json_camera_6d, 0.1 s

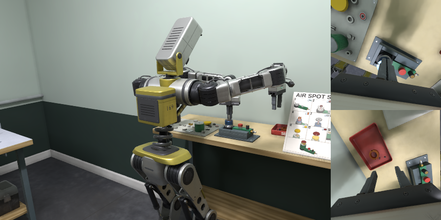R 616 -20 1553, 6 97 24, -73 20 -66, 50. L 368 39 1607, 6 97 24, 91 5 -41, 2. Base. Camera 536, -6 -97 -23
{"right": {"position": [0.616, -0.020, 1.553], "rotation": [0.685, 0.132, -0.716, -0.726, 0.205, -0.657], "gripper": 0.050}, "left": {"position": [0.368, 0.039, 1.607], "rotation": [0.412, -0.239, 0.879, 0.909, 0.048, -0.413], "gripper": 0.002}, "base": [0.000, 0.000, 0.000]}

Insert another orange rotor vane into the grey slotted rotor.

{"right": {"position": [0.616, -0.020, 1.553], "rotation": [0.685, 0.132, -0.716, -0.726, 0.205, -0.657], "gripper": 0.050}, "left": {"position": [0.369, 0.042, 1.607], "rotation": [0.412, -0.239, 0.879, 0.909, 0.047, -0.414], "gripper": 0.004}, "base": [0.000, 0.000, 0.000]}
